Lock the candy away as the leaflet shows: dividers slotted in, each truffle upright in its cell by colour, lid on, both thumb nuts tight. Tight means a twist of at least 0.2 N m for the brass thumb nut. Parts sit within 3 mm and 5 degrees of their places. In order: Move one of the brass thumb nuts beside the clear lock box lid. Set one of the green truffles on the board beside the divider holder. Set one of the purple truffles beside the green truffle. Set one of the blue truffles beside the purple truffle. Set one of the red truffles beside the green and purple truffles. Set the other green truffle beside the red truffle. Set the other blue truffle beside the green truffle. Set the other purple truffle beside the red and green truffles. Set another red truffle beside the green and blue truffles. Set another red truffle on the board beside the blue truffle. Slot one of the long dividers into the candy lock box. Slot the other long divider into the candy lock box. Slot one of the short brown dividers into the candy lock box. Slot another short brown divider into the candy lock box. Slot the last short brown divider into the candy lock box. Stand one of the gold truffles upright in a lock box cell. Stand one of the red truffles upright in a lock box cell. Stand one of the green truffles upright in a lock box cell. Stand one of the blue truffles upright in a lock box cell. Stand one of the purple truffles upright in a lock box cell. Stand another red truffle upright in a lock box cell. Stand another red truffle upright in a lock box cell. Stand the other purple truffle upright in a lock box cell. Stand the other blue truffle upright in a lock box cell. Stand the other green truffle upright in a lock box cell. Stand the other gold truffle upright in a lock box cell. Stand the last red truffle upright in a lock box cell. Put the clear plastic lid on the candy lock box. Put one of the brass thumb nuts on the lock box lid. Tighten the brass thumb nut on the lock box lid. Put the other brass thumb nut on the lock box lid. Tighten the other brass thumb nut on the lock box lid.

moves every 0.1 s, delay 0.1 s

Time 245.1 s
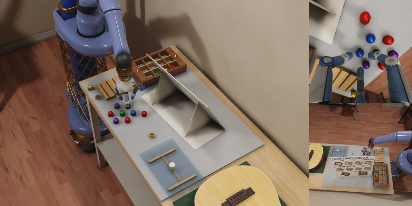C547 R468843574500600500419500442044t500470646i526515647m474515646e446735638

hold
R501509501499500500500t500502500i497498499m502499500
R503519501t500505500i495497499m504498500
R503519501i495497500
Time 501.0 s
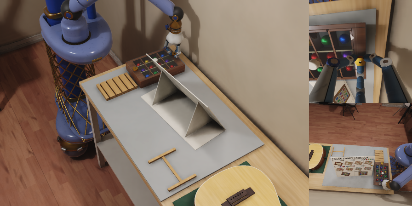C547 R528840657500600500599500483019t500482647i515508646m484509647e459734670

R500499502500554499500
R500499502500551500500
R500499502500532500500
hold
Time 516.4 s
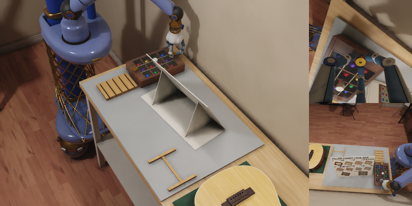C547 R528840658500600500558500418030t500476647i519512646m481512646e460734676

R500499500500456500500i502500501m499500501
R500499499500447500500i501500500
R500500499500446500500
R500500500500446500500
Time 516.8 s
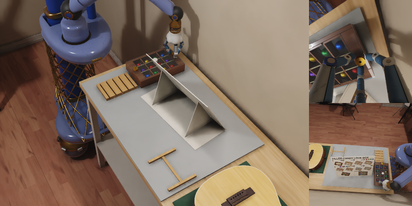C547 R528840658500600500598500479032t500476647i520512647m480513647e459734670

R499500500500445500500
R499500500500445500500
R500500500500445501500
R500500500500446501500
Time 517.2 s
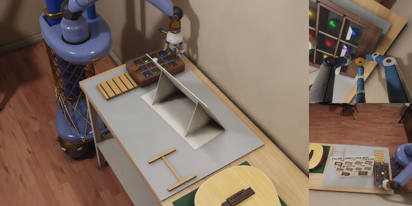C547 R528840658500600500580500559032t500476647i520512646m480512647e458734663

R500500499500446500500
R500500500500446500500
R500500500500446500500
R500500500500446500500
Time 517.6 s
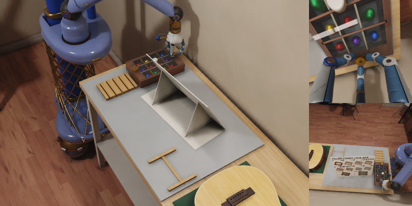C547 R528840658500600500520500598032t500476647i520512646m480512647e457735658

R499500499500446500500
R500499500500446500500e498504489
R500500500500446501500
R500500500500446501500
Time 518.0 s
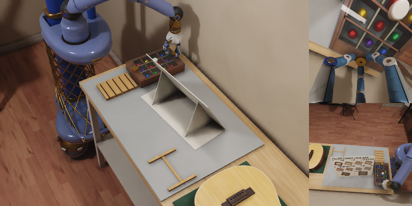C547 R528840658500600500433500574032t500476647i520512646m480512647e456738651

R500500499500450500500
R499500500500469500500
R499500501500489500500
R500500500
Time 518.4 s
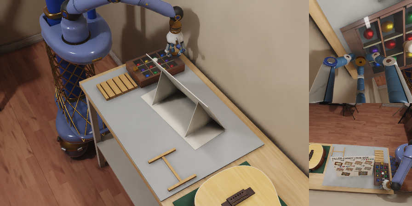C547 R528840658500600500406500534031t500476647i520512646m480512647e456740647

Rm499500500
Rt500503500i498499500m503498500
R500500501t500505500i496497500m505497500
R499500502t500505500
Rt500505500i496497500m505497500
